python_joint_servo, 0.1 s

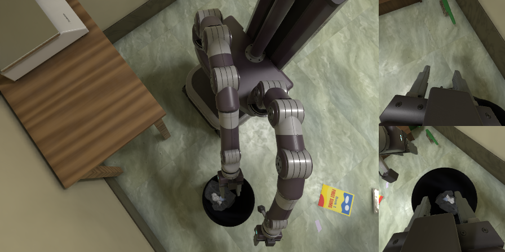R joints -60 54 16 56 0 12 0, 401 404 421, 34 59 -73, 87 -50 1, 56. L joints 53 41 28 72 4 4 -5, 416 656 366, 34 44 -83, 79 -61 0, 52. Torso joints 174. Camera 481 224 1477, -11 -14 -98, -79 61 0
right.servo_j([-1.049, 0.941, 0.274, 0.970, -0.005, 0.204, -0.002])
right.gripper.move(0.056)
left.servo_j([0.922, 0.714, 0.488, 1.263, 0.077, 0.078, -0.085])
left.gripper.move(0.052)
torso.move(0.174)

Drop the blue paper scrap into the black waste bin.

right.servo_j([-1.036, 0.779, 0.310, 1.100, -0.011, 0.211, 0.008])
